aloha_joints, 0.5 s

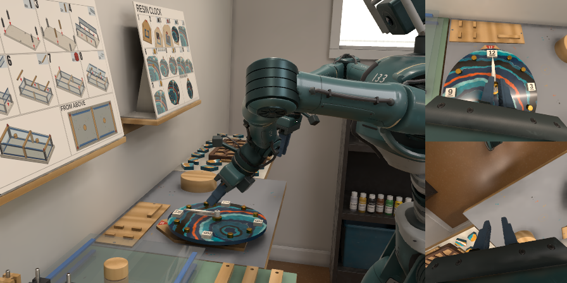R joints 110 71 -115 135 -101 80 -98, 354 -271 139, 18 -6 -98, 29 96 0, 24. L joints 102 30 -124 118 -137 56 95, 484 78 90, 59 -15 -80, -25 -97 0, 11. Torso joints 441. Base. Camera 242 1115 482, 23 -95 -22, -97 -24 2
[1.781, 0.520, -2.161, 2.056, -2.395, 0.977, 1.661, 0.10, 1.917, 1.234, -2.002, 2.363, -1.756, 1.390, -1.714, 0.22, 0.441, 0.000, 0.000, 0.000]

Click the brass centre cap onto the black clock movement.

[1.769, 0.520, -2.165, 2.084, -2.421, 1.000, 1.691, 0.00, 1.914, 1.233, -2.004, 2.364, -1.760, 1.387, -1.712, 0.22, 0.442, 0.000, 0.000, 0.000]
